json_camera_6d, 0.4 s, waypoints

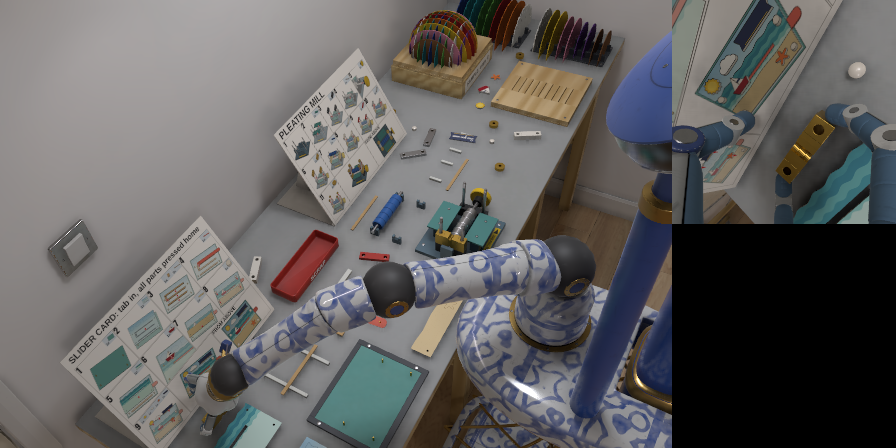R -269 377 1387, -32 42 85, 78 63 -2, 79, tips 0 -39 147, 45 25 147, -46 26 147. Base. Camera 1290, -9 -67 -73
{"arm": {"position": [-0.269, 0.377, 1.387], "rotation": [0.542, -0.654, 0.528, 0.777, 0.630, -0.018], "gripper": 0.079, "thumb": [0.000, -0.039, 0.147], "index": [0.045, 0.025, 0.147], "middle": [-0.046, 0.026, 0.147]}, "base": [0.000, 0.000, 0.000]}

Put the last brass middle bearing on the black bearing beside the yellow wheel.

{"arm": {"position": [-0.267, 0.377, 1.386], "rotation": [0.542, -0.654, 0.528, 0.777, 0.629, -0.018], "gripper": 0.055, "thumb": [0.000, -0.028, 0.144], "index": [0.030, 0.017, 0.145], "middle": [-0.032, 0.018, 0.145]}, "base": [0.000, 0.000, 0.000]}
